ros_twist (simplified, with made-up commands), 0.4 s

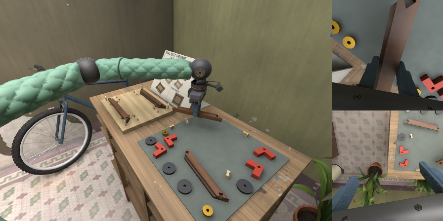R 678 -419 483, 0 0 -100, 0 100 0, 110. L 860 -28 96, 1 0 -100, -97 -24 -1, 31. Base. Camera 284 -330 519, 64 55 -54, 64 -77 -3

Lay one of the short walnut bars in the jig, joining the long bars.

right_twist: {linear: {x: 0.000, y: 0.000, z: 0.000}, angular: {x: 0.00, y: 0.00, z: 0.00}}
right_gripper: {position: 0.110}
left_twist: {linear: {x: -0.121, y: 0.249, z: 0.005}, angular: {x: -0.01, y: 0.00, z: 1.35}}
left_gripper: {position: 0.022}
cmd_vel: {linear: {x: 0.000, y: 0.000}, angular: {z: -0.002}}
